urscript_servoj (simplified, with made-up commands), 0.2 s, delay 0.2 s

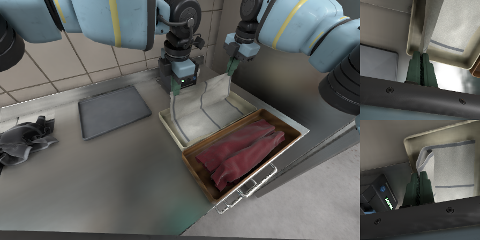R joints 131 12 -96 35 101 -90 -99, 711 -187 149, 13 7 -99, -84 -52 -15, 3. L joints 147 6 -113 72 -65 82 0, 576 26 147, 12 7 -99, -85 -51 -14, 3. Torso joints 384. Base. Head 1 47. Camera 202 2 406, 68 2 -73, 2 -100 0
right: servoj([2.2950, 0.2096, -1.6780, 0.6052, 1.7613, -1.5664, -1.7270])
right: rq_move(248)
left: servoj([2.5610, 0.1023, -1.9709, 1.2613, -1.1390, 1.4276, 0.0016])
left: rq_move(248)
set_torso([0.384])
set_base([0.000, 0.000, 0.0000])
set_head([0.0240, 0.8241])

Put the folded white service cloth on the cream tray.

right: servoj([2.2932, 0.5120, -1.6650, 1.1362, 1.7156, -1.3694, -1.4990])
right: rq_move(242)
left: servoj([2.6359, 0.0561, -2.0376, 1.4462, -1.2171, 1.3277, 0.1989])
left: rq_move(242)
set_torso([0.382])
set_base([0.000, 0.000, 0.0001])
